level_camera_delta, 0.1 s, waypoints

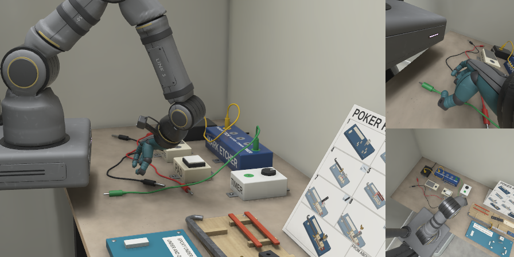R -131 503 1405, -47 87 -14, -22 4 97, 27, tips 12 12 90, 13 67 91, 5 36 62. Base. Camera 558, 0 27 96, 100 -1 0

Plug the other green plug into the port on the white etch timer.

R484522492503494505501t500500500i500500500m500500500 B501499500
